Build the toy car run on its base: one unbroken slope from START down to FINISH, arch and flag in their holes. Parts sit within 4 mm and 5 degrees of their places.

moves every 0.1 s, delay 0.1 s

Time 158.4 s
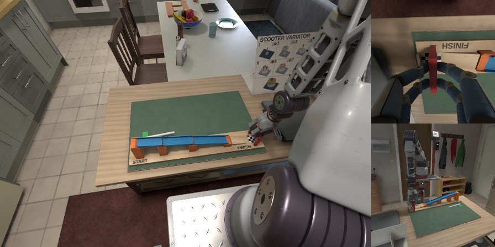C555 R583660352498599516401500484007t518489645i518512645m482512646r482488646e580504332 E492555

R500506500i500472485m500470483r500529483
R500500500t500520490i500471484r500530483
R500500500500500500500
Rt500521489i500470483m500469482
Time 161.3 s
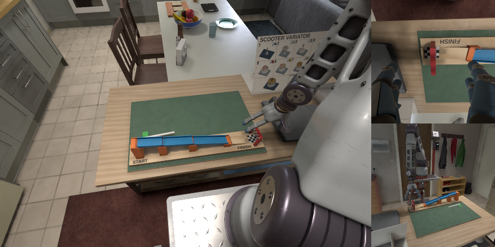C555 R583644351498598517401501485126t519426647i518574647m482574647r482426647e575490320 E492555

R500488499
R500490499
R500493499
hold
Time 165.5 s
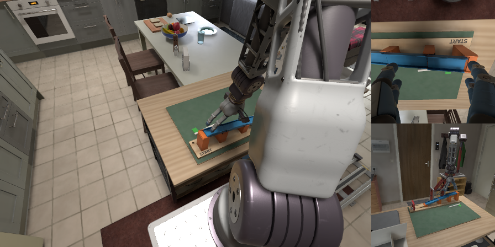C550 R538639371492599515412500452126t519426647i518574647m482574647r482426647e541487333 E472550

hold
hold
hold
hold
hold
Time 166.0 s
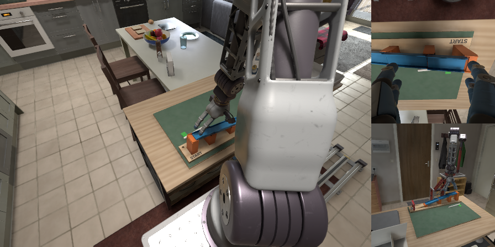C549 R529640372491599514415500447126t519426647i518574647m482574647r482426647e534488335 E469549

R497497506501503500500t500504500i500497500m500497500r500504500
R494493511503506501500t500507500i500493500m500493500r500507500
R493491513504510501500t500510500i500490500m500490500r500510500
R495490511503515502500t500510499i500490499m500490499r500510499
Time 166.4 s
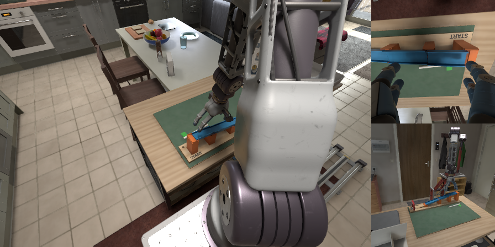C549 R528638375491598517412501452121t519431647i518569647m482569647r482432647e533487335 E469549

R496490510503518502500t500509499i500490499m500490499r500510499
R498491510503518503500t500506500i500490500m500490500r500510500
R498493510502518503500t500505500i500489500m500489500r500511500
R498493510502519503500t500506500i500489500m500489500r500511500
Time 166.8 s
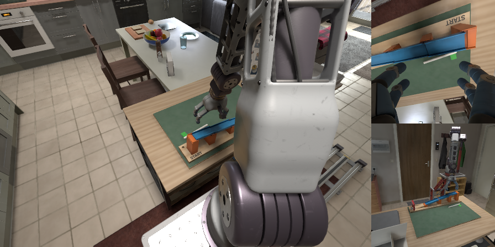C549 R526634380493597523403499476098t518442647i518556647m482556647r482444647e531485332 E469549

R497494510502519503500t500507500i500488498m500488498r500512498
R498495511502519503500t500508500i500488493m500488493r500511493
R498497512502519504500t500508500i500488489m500488489r500511489
R498498511501518504500t500508497i500490486m500490486r500511486
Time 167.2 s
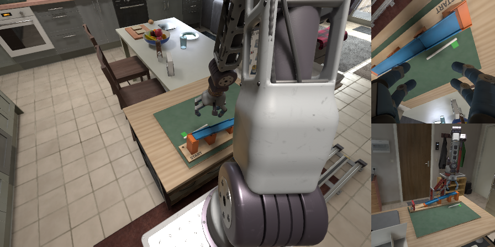C549 R526632384495596528400494503073t518451647i518540642m482540642r482459642e530484331 E469549

R498500511501518504500t500509494i500490490m500490490r500510490
R498500512501519503500t500509491i500490495m500490495r500510495
R497502511501519504500t500509488i500490498m500490498r500510498
R497504510500518504500t500509490i500495500m500495500r500507500
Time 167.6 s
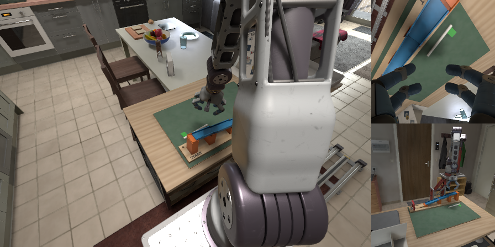C549 R525632389498595530405488530049t518463639i518528631m482528631r482472631e528485332 E469549

R498505511500518504500t500509494i500495500m500495500r500505500
R498506510500518504500t500508497i500495500m500495500r500505500
R497507509499518504500t500506499
R497508508499518504500t500505500
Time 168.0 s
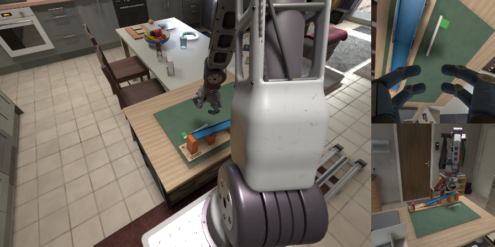C549 R524634393500595530418483554031t518474631i518521631m482521631r482479631e527488335 E469549

R497508507499518504500t500506500
R497509506499519504500
R497509506498519504500t500501499i500497499m500497499r500502499
R497510505498518504500t500502498i500493497m500493497r500507497
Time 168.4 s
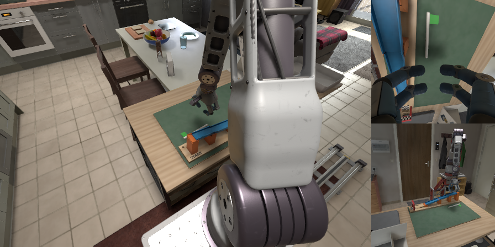C549 R522638396503596529437479575023t518480631i518519630m482519630r482481630e525491339 E469549

R497510504498518504500t500499500i500500501m500500501r500500501
R497510503498519504500t500501501i500502501m500502501r500498501
R497511503498519504500
R497511502498518504500
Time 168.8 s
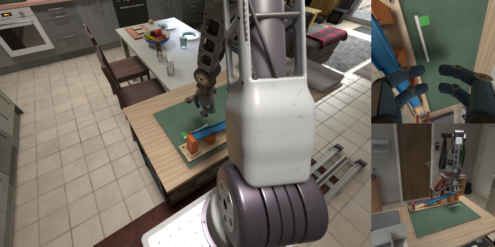C549 R521643397504597524464479591022t518480631i518518630m482518630r482482630e523496344 E469549

R497511501498518503500i500501500m500501500
R497510501499519503500
R497511501499519504500
R497511501498518504500
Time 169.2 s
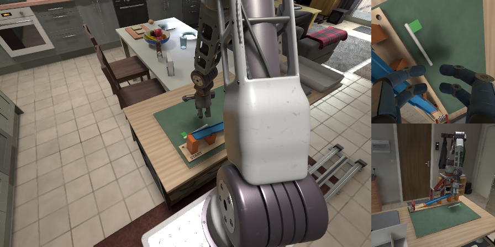C549 R520647398505598521488480597022t518481631i518519631m482519631r482481631e521499347 E469549

R497510501498518503500
R497510499498519503500
R497510499498519503500
R497510500498519504500
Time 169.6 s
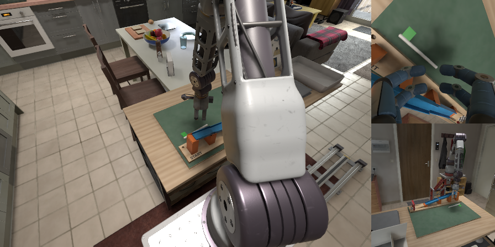C549 R518652397506598517516483597022t518481631i518519631m482519631r482481631e520502350 E469549

R498511499497518504500
R498511499497518503500
R497510499498519503500
R497510498498519503500
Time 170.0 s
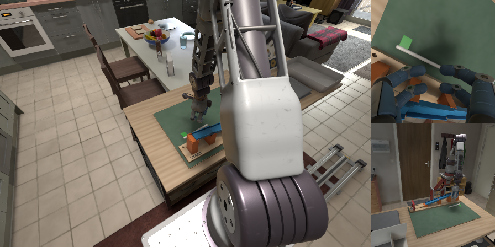C549 R517656397505599511542488590022t518481631i518519631m482519631r482481631e520506353 E469549

R498510498498518503500
R498511499497518503500
R498512498497519503500
R498514498497519503500
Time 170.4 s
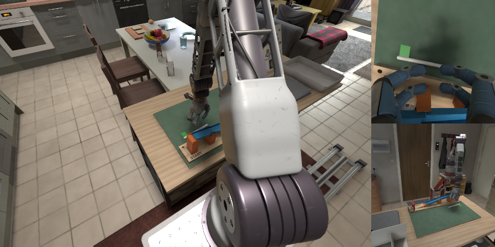C549 R516661396503600507565493575022t518481631i518519631m482519631r482481631e520510356 E469549

R497520496496516502500
R496526496496513502500
R496528496497507501500
R497525498
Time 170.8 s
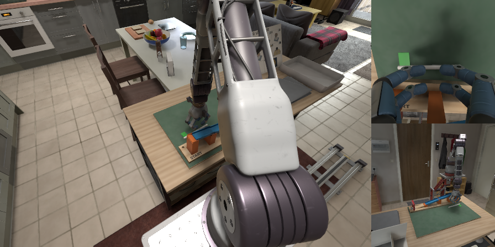C549 R515670394500600501581499559022t518481631i518519631m482519631r482481631e519517361 E469549

R498515498500500500500
R500505499
hold
hold
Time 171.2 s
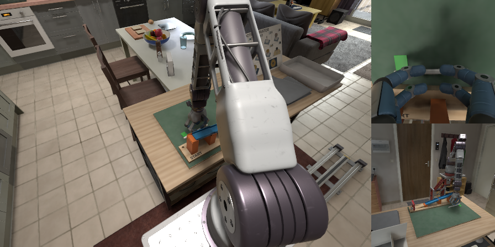C549 R514675394500600500581499559022t518481631i518519631m482519631r482481631e518523364 E469549

R500503500
R500506500
R500509499
R500510499
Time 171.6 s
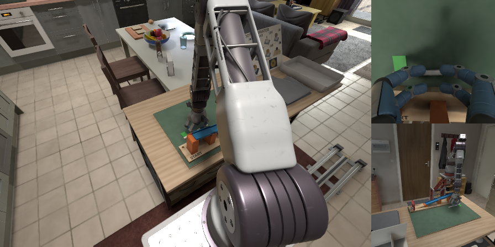C549 R514677394500600501581499559022t518481631i518519631m482519631r482481631e518524365 E469549

R500510499
R500510499
R500508499
R500507499
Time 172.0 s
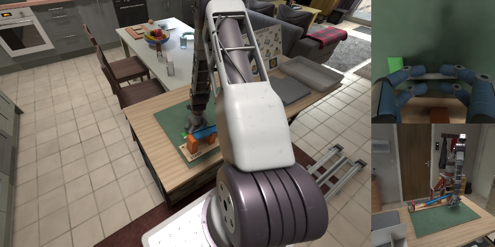C549 R514681393500600500581499559022t518481631i518519631m482519631r482481631e518527366 E469549

R500505500
R500504500
R498501502
R497500505
